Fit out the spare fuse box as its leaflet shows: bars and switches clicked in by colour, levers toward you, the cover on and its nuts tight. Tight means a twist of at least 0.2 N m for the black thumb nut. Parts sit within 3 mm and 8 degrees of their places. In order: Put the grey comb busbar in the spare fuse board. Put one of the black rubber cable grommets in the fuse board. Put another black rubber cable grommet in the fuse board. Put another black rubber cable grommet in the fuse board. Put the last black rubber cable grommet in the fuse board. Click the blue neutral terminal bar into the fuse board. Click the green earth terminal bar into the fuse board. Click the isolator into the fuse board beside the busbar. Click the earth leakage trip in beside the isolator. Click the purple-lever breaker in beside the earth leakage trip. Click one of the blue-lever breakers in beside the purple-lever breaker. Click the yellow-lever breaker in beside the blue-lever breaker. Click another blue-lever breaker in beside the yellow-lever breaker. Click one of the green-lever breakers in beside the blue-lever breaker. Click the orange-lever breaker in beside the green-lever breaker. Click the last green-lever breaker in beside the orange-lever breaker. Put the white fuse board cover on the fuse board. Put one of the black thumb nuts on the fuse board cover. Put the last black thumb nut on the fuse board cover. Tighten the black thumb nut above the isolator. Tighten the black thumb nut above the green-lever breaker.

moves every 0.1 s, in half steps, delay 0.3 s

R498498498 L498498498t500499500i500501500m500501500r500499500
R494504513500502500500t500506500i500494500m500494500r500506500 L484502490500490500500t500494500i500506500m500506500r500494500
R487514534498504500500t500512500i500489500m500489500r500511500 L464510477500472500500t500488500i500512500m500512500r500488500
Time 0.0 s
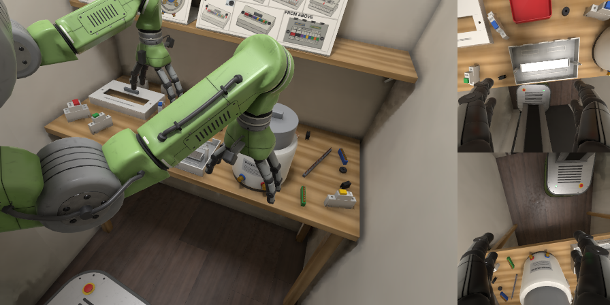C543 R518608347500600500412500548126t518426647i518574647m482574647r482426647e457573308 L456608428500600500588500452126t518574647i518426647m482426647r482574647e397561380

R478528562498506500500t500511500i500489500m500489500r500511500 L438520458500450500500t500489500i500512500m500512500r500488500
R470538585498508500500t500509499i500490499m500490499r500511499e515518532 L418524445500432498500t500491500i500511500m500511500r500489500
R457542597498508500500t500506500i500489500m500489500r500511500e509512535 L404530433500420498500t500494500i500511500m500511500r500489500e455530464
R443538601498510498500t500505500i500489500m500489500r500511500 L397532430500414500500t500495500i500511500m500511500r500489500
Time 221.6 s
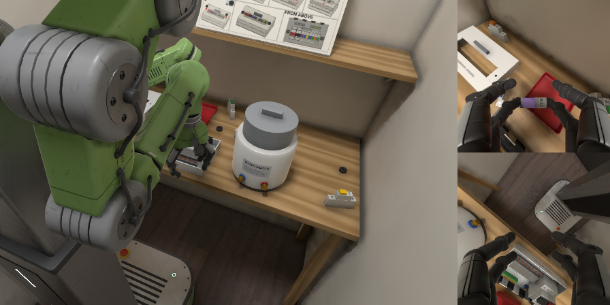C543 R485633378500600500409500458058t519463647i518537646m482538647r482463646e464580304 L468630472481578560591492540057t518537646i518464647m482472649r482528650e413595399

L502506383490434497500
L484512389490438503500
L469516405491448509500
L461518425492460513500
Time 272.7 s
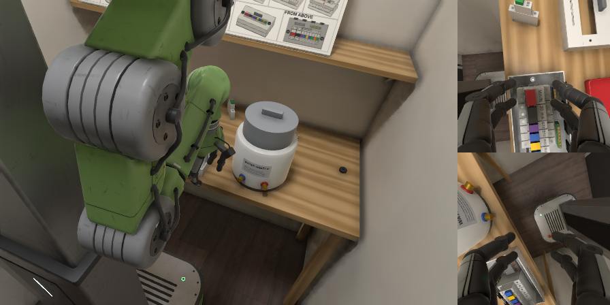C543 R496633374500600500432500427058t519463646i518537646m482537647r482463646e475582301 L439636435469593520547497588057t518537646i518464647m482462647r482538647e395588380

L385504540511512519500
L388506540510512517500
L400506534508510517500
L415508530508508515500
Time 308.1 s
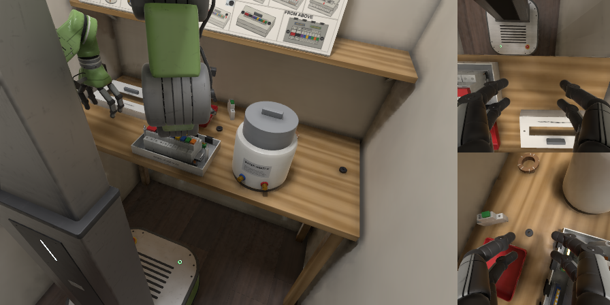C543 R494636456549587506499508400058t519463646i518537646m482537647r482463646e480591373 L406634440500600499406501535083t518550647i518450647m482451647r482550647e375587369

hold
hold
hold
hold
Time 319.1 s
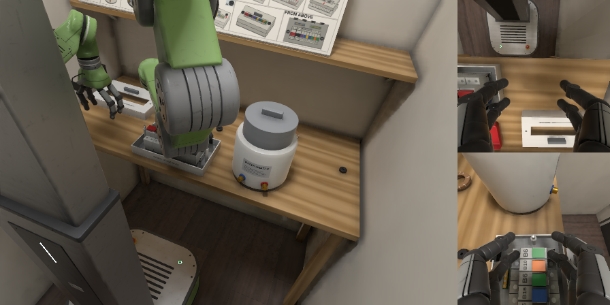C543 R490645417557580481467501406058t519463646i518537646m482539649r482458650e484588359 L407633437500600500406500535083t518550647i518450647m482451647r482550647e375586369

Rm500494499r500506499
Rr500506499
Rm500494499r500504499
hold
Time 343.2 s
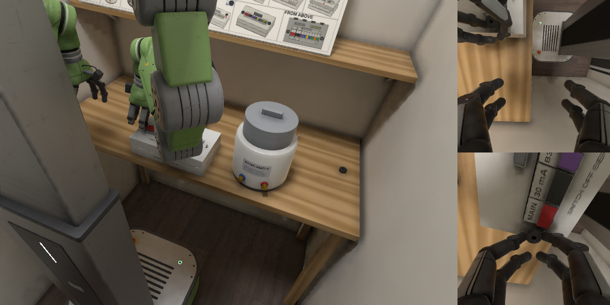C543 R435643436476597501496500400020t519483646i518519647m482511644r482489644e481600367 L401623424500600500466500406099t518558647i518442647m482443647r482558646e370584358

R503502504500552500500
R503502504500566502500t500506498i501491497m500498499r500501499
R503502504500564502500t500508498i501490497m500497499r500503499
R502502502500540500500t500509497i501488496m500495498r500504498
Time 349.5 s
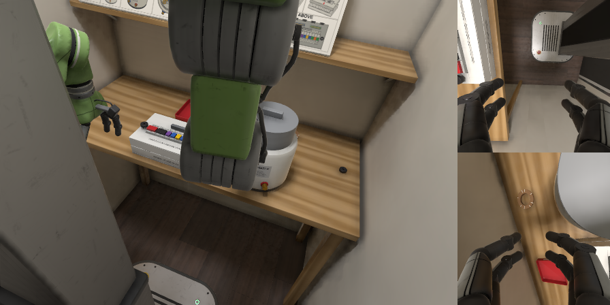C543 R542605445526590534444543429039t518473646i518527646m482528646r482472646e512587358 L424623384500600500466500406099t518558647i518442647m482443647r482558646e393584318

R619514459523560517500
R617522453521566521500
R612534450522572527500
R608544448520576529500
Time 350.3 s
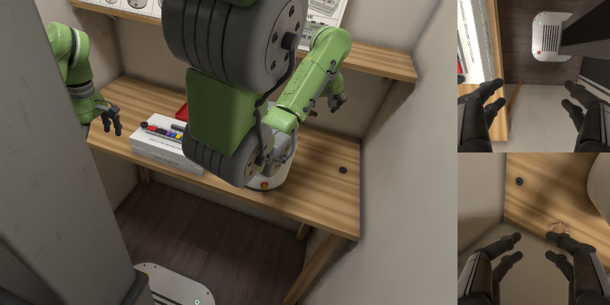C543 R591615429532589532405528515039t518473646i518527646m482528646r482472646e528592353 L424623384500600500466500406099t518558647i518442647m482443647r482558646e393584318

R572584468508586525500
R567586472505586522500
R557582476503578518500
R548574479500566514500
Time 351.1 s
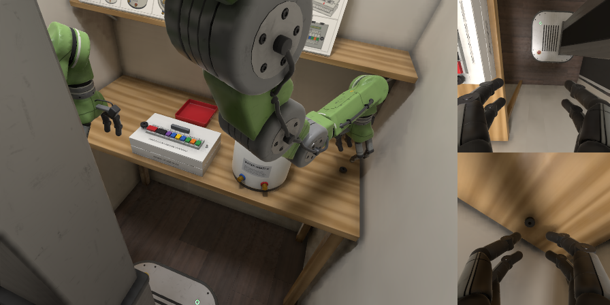C543 R619648416524597508469500595039t518473646i518527646m482528646r482472646e546586360 L425623384500600500466500406099t518558647i518442647m482443647r482558646e393584318

R500518498500508500500
R500508500
hold
hold
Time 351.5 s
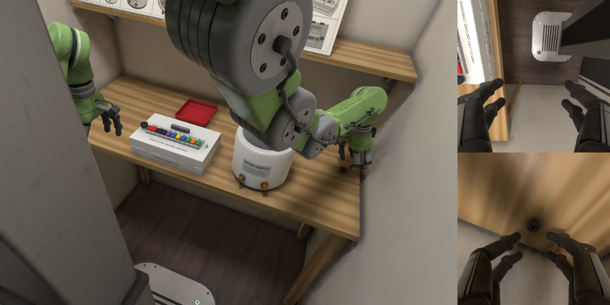C543 R621655415524597504483500599039t518473646i518527646m482528646r482472646e549584362 L425623384500600500466500406099t518558647i518442647m482443647r482558646e393584318

hold
R498498498
hold
R496496499
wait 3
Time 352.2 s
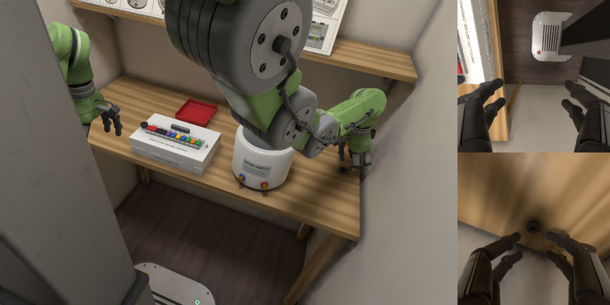C543 R621655415524597504483500599039t518473646i518527646m482528646r482472646e549584362 L425623384500600500466500406099t518558647i518442647m482443647r482558646e393584318

R498512498
R498526498
R496530499
R498524500
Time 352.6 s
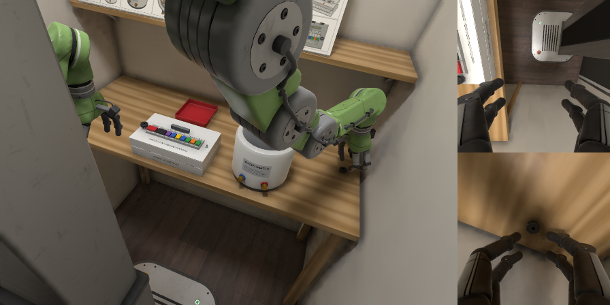C543 R621656415524597504483500599039t518473646i518527646m482528646r482472646e549584362 L425623384500600500466500406099t518558647i518442647m482443647r482558646e393584318

R498516498
R498506498
R498500498
hold
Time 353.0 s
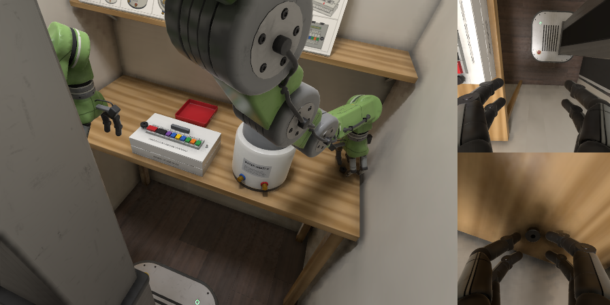C543 R621662415524597504483500599039t518473646i518527646m482528646r482472646e549583363 L425623384500600500466500406099t518558647i518442647m482443647r482558646e393584318

hold
Rt500505500i500495500m500495500r500505500
Rt500511500i500489500m500489500r500511500
Rt500512500i500488500m500488500r500512500
Rt500501500i500498500m500498500r500502500
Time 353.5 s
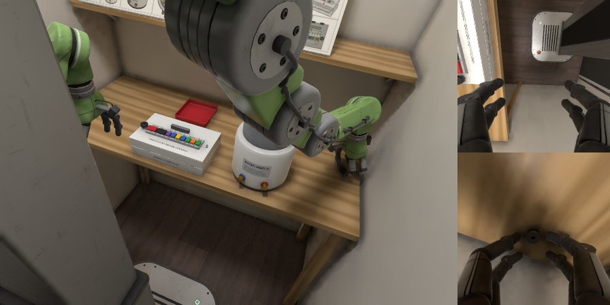C543 R621662415524597504483500599037t518474646i518527646m482527646r482473646e549583363 L425623384500600500466500406099t518558647i518442647m482443647r482558646e393584318

Rt500504499i500493498m500493498r500507498
Rt500509496i500487495m500489495r500511495
Rt500513496i500482494m500483494r500517494
Rt500512496
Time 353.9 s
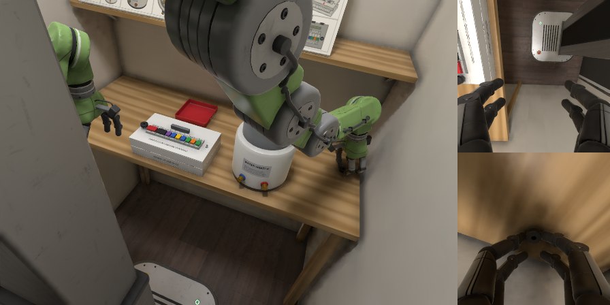C543 R621662415524597504483500599022t518481647i518519646m482518646r482482646e549583363 L425623384500600500466500406099t518558647i518442647m482443647r482558646e393584318

Rt500512496m500493498r500507498
hold
hold
R496484499i500483493
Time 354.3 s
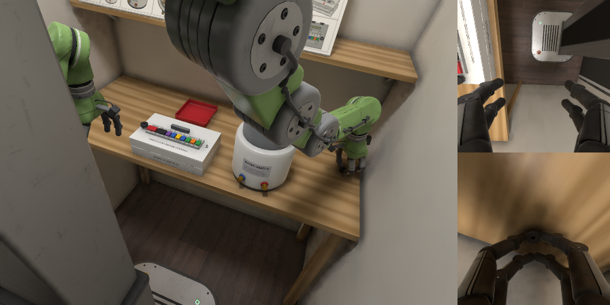C543 R621662415524597504483500599018t518483646i518518646m482506642r482494642e549583363 L425623384500600500466500406099t518558647i518442647m482443647r482558646e393584318

R492468499502504498500
R480446501501510496500
R466430501501514496500
R448412503503522492500
R434402505505528489500
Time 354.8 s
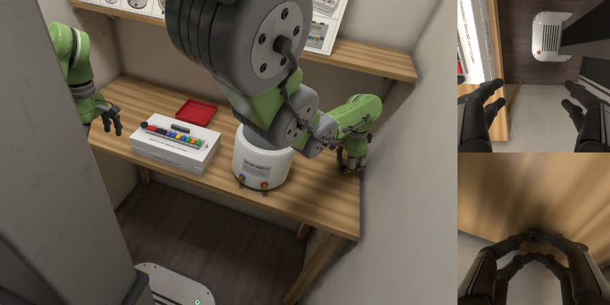C543 R620658415525597504485499599018t518483646i518517646m482506643r482494642e546586361 L425623384500600500466500406099t518558647i518442647m482443647r482558646e393584318

R426400502506530487500
R423400501506530487500
R419404497506530487500
R419406495506528487500
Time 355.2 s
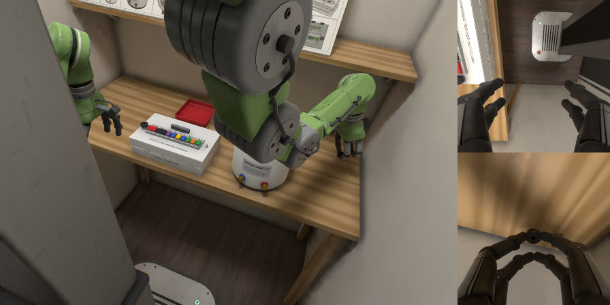C543 R609640416532595503501497600018t518483647i518517646m482506643r482494642e536591358 L425623384499600500466500406099t518558647i518442647m482443647r482558646e393584318

R414408492506526487500
R413410488506522487500
R410414480508520485500
R407420473506516485500
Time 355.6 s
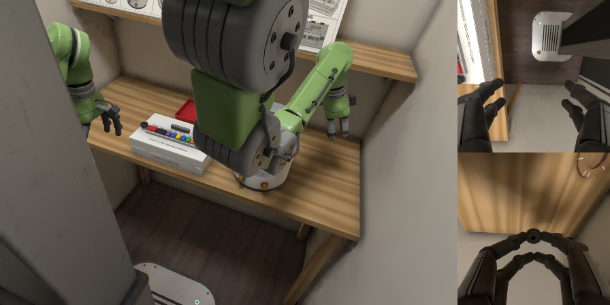C543 R593620415542591501519490598018t518483647i518517646m482506643r482494642e526592356 L424623384499600500466500406099t518558647i518442647m482443647r482558646e393584318

R402428465506512485500
R401436459504508487500
R400448451502504488500
R399460443500500488500
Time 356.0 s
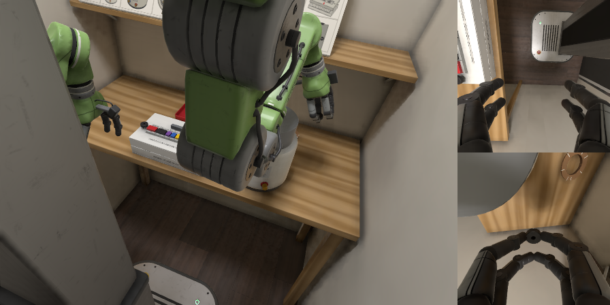C543 R575603411552586501530481594018t518483647i518517646m482506643r482494642e516591350 L424623384500600500466500406099t518558647i518442647m482443647r482558646e393584318

R398478436497494492500
R399494431494490497500
R406514432490488501500
R413532440489486506500
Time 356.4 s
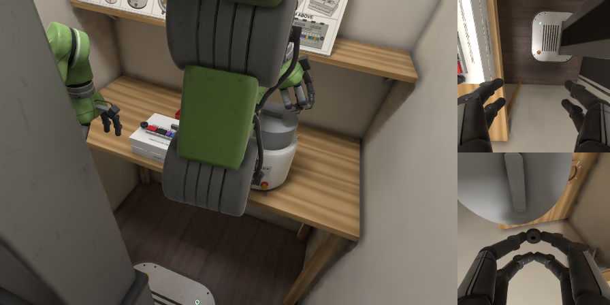C543 R554592401559580503528475593018t518483647i518517646m482506643r482494642e506587336 L424623384500600500466500406099t518558647i518442647m482443647r482558646e393584318

R422552450488484514500e511468420
R429566457487484520500e513486438
R434582465486482526500e512506454
R437596470484480531500
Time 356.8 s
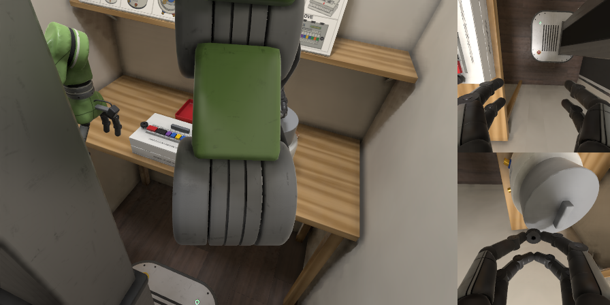C543 R535596388558581505519481596018t518483647i518517646m482506643r482494642e506580316 L424623384500600500466500406099t518558647i518442647m482443647r482558646e393584318

R442600476485480534500
R449596481487482534500
R460578485490486528500
R472558490495490521500
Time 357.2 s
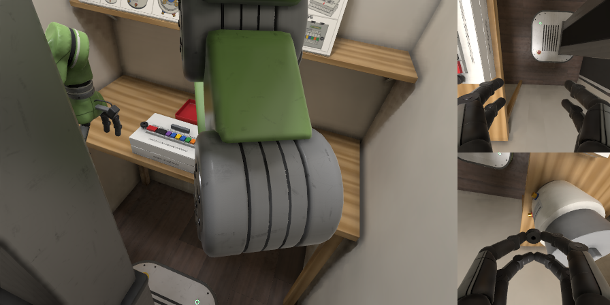C543 R521613381542591503509493599018t518483647i518517646m482506643r482494642e508585308 L424623384500600500466500406099t518558647i518442647m482443647r482558646e393584318

R485530496498494512500
hold
hold
hold
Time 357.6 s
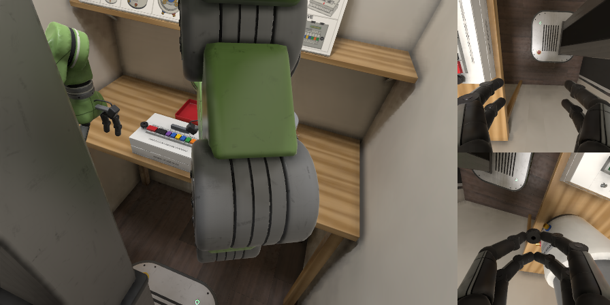C543 R513628378525597501500499600018t518483647i518517646m482506643r482494642e507592306 L424623384500600500466500406099t518558647i518442647m482443647r482558646e393584318

hold
R502502500
hold
R502502502
hold
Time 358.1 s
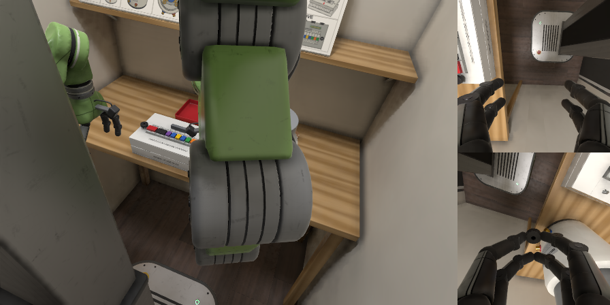C543 R513629378524597501500500600018t518483647i518517646m482506643r482494642e507592306 L424623384500600500466500406099t518558647i518442647m482443647r482558646e393584318

hold
hold
B500504500
B500515500
B500531500
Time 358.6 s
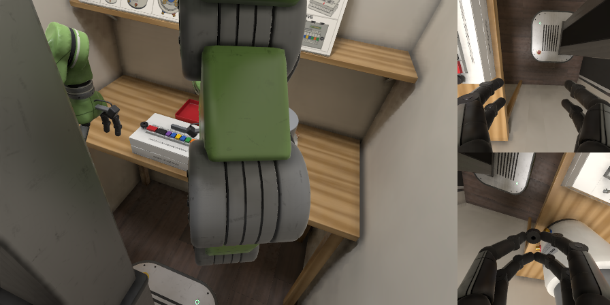C543 R513629379524597501500500600018t518483647i518517646m482506643r482494642e507592306 L424623384500600500466500406099t518558647i518442647m482443647r482558646e393584318

Rt500512495i500484494 B500543500
B501546500
B501541500
B500529500
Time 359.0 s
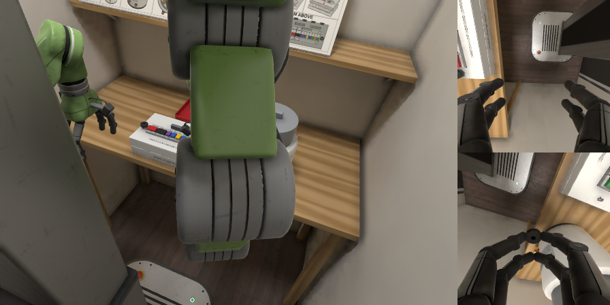C543 R505629382524597501500499600018t518483647i518517646m482506643r482494642e497592310 L416622387499600500466500406099t518558647i518442647m482443647r482558646e384584321

B500513500
hold
hold
hold
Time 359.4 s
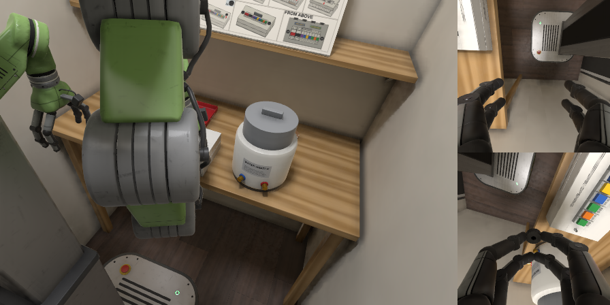C543 R489629388525597500500500600018t518483646i518517646m482506643r482494642e485592314 L400623393501600500466500406099t518558647i518442647m482443647r482558646e371584327

hold
hold
hold
hold
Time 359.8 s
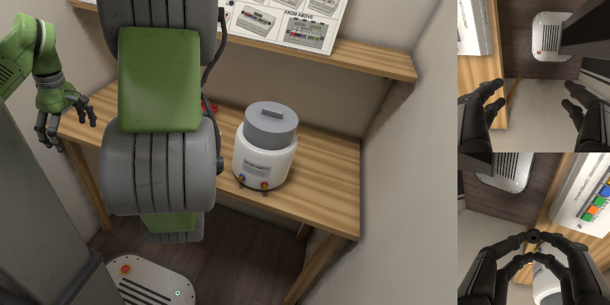C543 R493629386524597501500499600018t518483646i518517646m482506643r482494642e486592314 L404622391499600500466500406099t518558647i518442647m482443647r482558646e372584326

hold
hold
R505500503
R505502523
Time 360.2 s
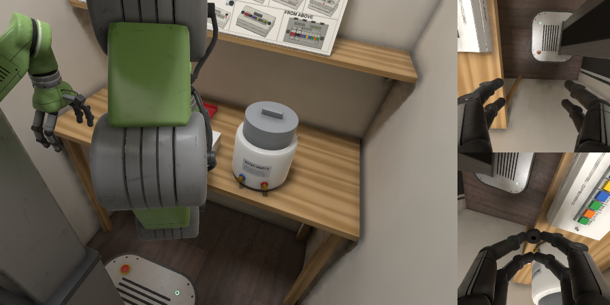C543 R491629387524597500500500600018t518483646i518517646m482506643r482494642e486592314 L402623392500600500466500406099t518558647i518442647m482443647r482558646e372584326

R509506549500502500500e490498546
R517510578500504498500
R524512596500504498500
R526512595500504500500
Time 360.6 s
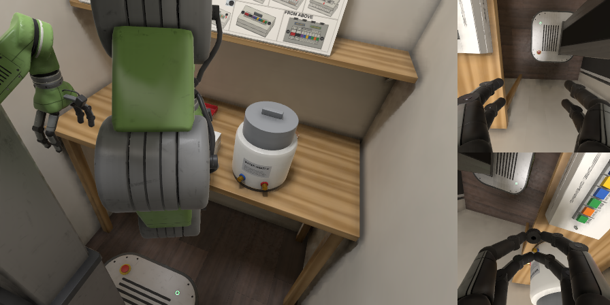C543 R493630391524597500500500600018t518483646i518517646m482506643r482494642e485593319 L403623392500600500466500406099t518558647i518442647m482443647r482558646e372584326

R524512582
R518516558502502502500
R512520539
R507524519
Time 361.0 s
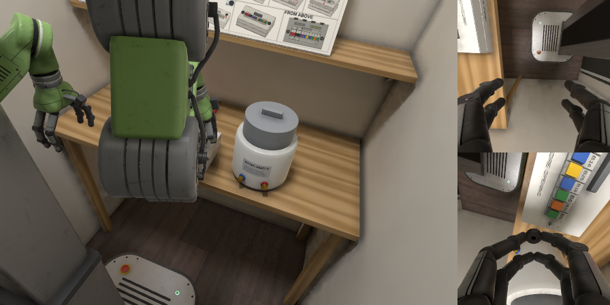C543 R498632410524597498503501600018t518483646i518517646m482506643r482494642e484594337 L403623392500600500466500406099t518558647i518442647m482443647r482558646e372584326

R501524506
R500520500
R500516500
R502510500
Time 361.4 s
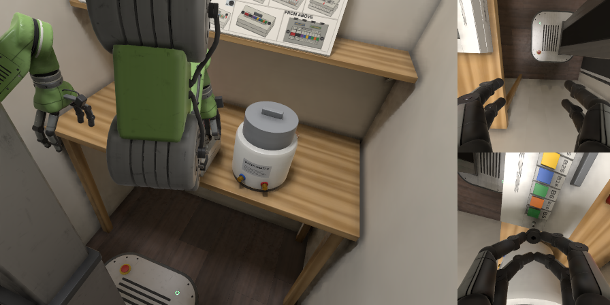C543 R499637415524597499504501600018t518483646i518517646m482506643r482494642e484596342 L403623392500600500466500406099t518558647i518442647m482443647r482558646e372584326

hold
R500500500
hold
hold
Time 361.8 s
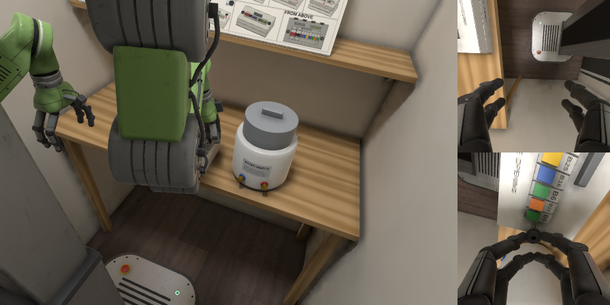C543 R500640415524597499504500600018t518483646i518517646m482506643r482494642e484597341 L403623392500600500466500406099t518558647i518442647m482443647r482558646e372584326

hold
R500500498
hold
R498502498
R498506498
R498508498
R498508498
R498508498
R500508498
